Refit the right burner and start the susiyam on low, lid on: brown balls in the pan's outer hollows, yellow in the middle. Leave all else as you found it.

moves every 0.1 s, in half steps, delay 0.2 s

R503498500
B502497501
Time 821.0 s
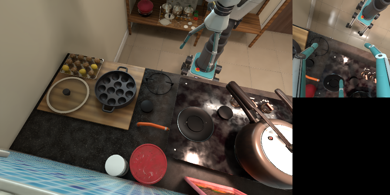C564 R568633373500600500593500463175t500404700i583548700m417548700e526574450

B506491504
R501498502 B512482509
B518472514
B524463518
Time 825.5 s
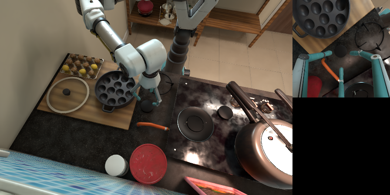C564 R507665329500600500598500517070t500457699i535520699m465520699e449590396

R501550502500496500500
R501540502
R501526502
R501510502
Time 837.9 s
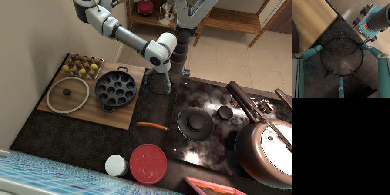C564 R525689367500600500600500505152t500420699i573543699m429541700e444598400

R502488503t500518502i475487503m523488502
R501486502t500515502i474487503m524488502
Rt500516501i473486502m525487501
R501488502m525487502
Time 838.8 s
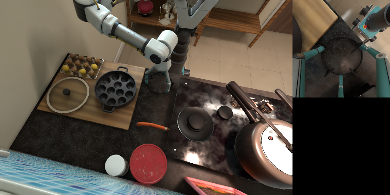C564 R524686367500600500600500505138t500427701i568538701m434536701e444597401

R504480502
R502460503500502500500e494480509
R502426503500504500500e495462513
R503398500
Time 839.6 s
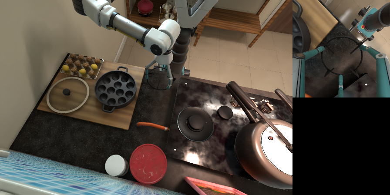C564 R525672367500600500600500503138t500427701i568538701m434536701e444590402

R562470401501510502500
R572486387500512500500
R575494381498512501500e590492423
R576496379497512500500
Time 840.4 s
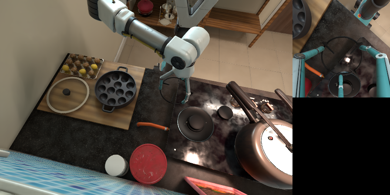C564 R544660335500600501600500491138t500427701i568538701m434536701e471584380

R575496381497512500500
R571498386497512500500
R562502401497510500500
R551510420497508500500
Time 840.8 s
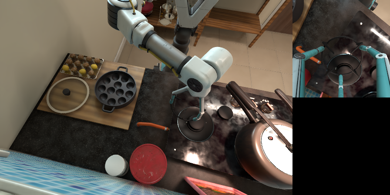C564 R554660317499600502599501484138t500427701i568538701m434536701e486585372

R533528450
R517542473
R506546491
R503540498i474486502
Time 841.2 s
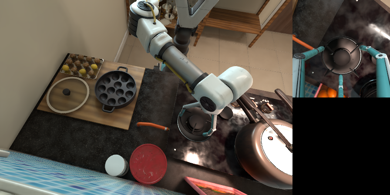C564 R563662302500600501598500480138t500427701i568538701m434536701e502588367

R501526502498502501500t500508501i482491502m516492502
Rt500494501i498499501m500502501
R502502503t500485499i508505499m490508499
Rt500481498i511509498m488511498
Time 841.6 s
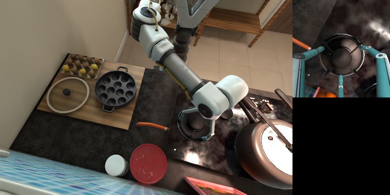C564 R563670301500600500598500479137t500428701i568538701m434535701e503592367

Ri512508497m487509497
Ri504503499m495503499
Rt500500499i499500500m500499500
Rt500501500
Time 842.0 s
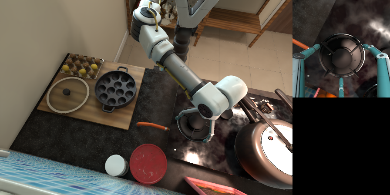C564 R563670301500600500598501479167t500410700i578545699m422545700e503592367

Rm502499500
hold
R502490503
R502474503
R493452507
R479432515500502500500
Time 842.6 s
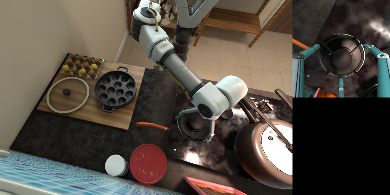C564 R563669301500600500598501479166t500411700i577545699m423545699e503592367

R452430532500504500500t500506500i495497500m505497500
R421440551500508500500t500511500i490494500m510494500
R396452564500512500500t500512500i490494500m510494500
R383462574500512500500t500512500i490494500m510494500
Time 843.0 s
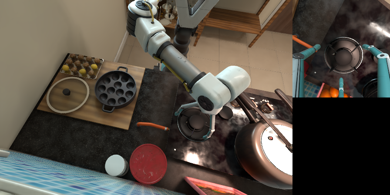C564 R559660303500600500597500477157t500415700i574543699m427542700e499588368

R380466576500512500500t500512500i489494500m510494500
R380472576501512502500t500512500i489494500m510494500
R380476576503512500500t500512500i490494500m510494500
R380482576503514500500t500512500i489493500m510494500
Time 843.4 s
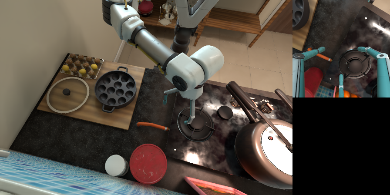C564 R540654315500600499596500471124t500432700i559535699m441534700e479583376

R378488577503512500500t500512500i489493500m511494500
R376492578501512502500t500512500i489494500m511494500
R376494578501512502500t500512500i489494500m511494500e399506596
R379496579501512502500t500512500i490494500m510494500e405508605
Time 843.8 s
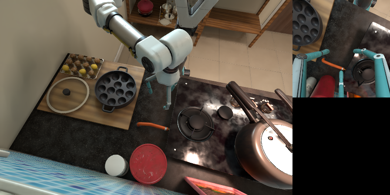C564 R520652327500600500593500464092t500449700i545526699m454526699e460582388

R378498577502512499500t500512500i490494500m510494500e411512605
R378498577502512499500t500512500i490494500m510494500
R378498577501512502500t500505500i496497500m509495500
R378498577501512502500t500504500i496497500m504498500
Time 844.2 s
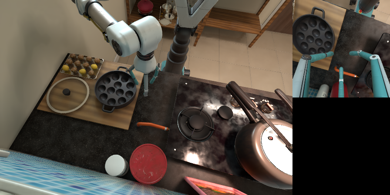C564 R500651339500600499591500458060t500465700i532519699m467519700e444583405

R378498577501512502500t500504499i496498499m503498499
R378498577501512502500t500511497i488493497m510494497
R378496577501512502500t500502500i498499500m502499500
R378496577501512502500t500496501i502502501m498501501
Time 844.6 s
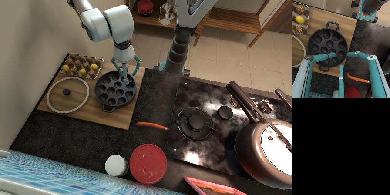C564 R480651352500600500588500452045t500472699i525514699m475515699e432587423

R386496574501512502500i505503502
R396498567500510500500
R415498556501508502500
R439498541501506502500
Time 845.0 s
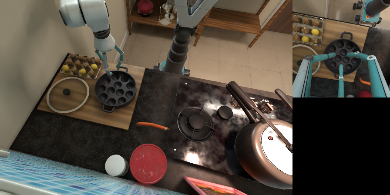C564 R458651365500600500584500446045t500471699i525515700m475514699e425593446

R463498527501504502500
hold
hold
hold
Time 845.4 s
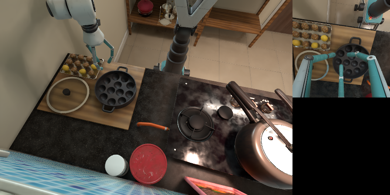C564 R449651370500600500582500443045t500471699i525515700m475514699e424596454

hold
R491504504
R477516509
R452536515
R431552520
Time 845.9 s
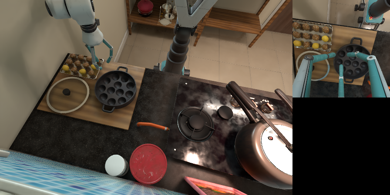C564 R448652371499600500582501443045t500471699i525515700m475514699e423596454

R413566525
R407572527
R412570528500502500500
R426562523
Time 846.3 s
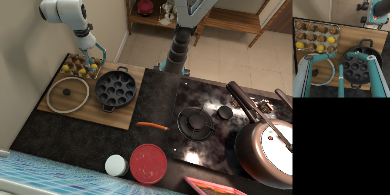C564 R435662374500600500582500443045t500471699i525515700m475514699e423599462

R450552516
R474538509
R492524506
hold
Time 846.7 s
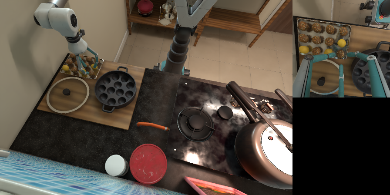C564 R425671377500600501582500443045t500471699i525515700m475514699e423601466

hold
hold
hold
R503496500500504500500
R504498499500512500500
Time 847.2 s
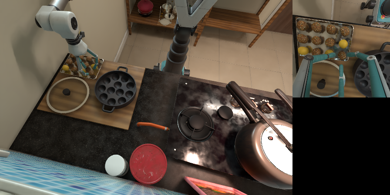C564 R425674377500600500582500443045t500471699i525515700m475514699e423601467

R506498498500520500500
R506502498497526500500
R506516498497524500500
R504530499498518501500
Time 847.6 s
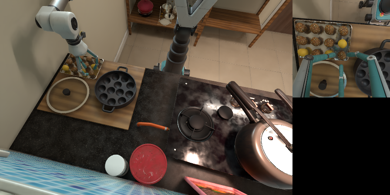C564 R425674377500600500578500437045t500471699i525515700m475514699e423601466

R504538502500510500500
R503536500t500502500i497498500m502499500
R502526503t500504500i495497500m504498500
R501514502t500504500
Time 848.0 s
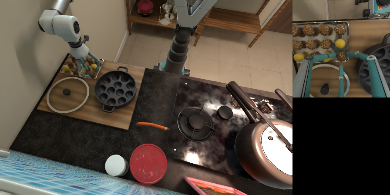C564 R425679377500600500571500430044t500471699i525514700m475514699e423602466

Rt500504500i495497500m504498500
Rt500504500i495497500m504498500
Rt500504500i499500500m504498500
Rt500499500m504498500
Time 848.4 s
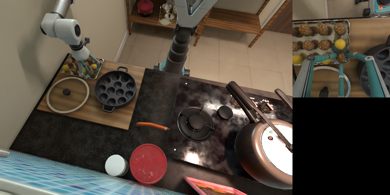C564 R425682377500600500571500430034t500476699i520511700m480512699e423602466

Rm504498500
Rt500503500i496497499m501499500
Rt500506499i493495498m504497499
hold
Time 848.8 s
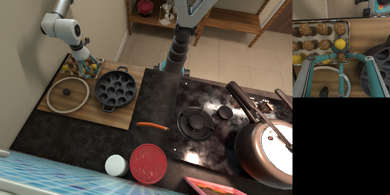C564 R425681377500600500571500430031t500476700i519511700m483510699e423602466

R504490502i494496498m505497498
R504476502
R506452501
R510428497
R530424486500496500500
